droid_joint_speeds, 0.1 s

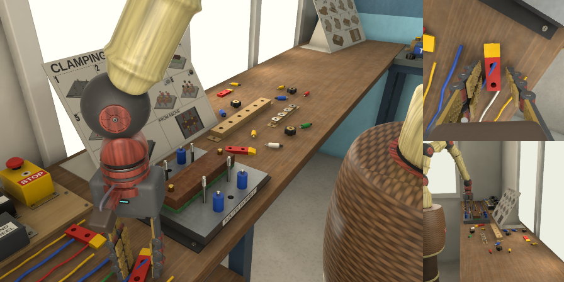R joints -53 19 39 92 0 30 108, 350 424 21, 0 0 -100, -82 -58 0, 39. Torso joints 263. Base. Camera 7 630 460, 59 -65 -49, -75 -67 -1

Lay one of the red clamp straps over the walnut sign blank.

[0.00, 0.00, 0.00, 0.00, 0.00, 0.00, 0.00, 0.90, 0.000, 0.000, 0.000, 0.00]
